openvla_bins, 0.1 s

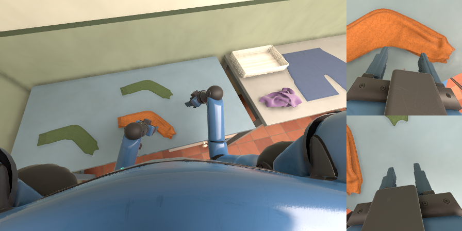R 103 -85 794, -39 7 92, 67 -67 33, 40. L -133 62 750, 13 -2 99, 91 39 -11, 65. Base. Camera 1581, 0 -45 -90

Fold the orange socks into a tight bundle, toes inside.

139 117 131 128 128 128 109 146 133 126 127 133 142 191 128 128 128
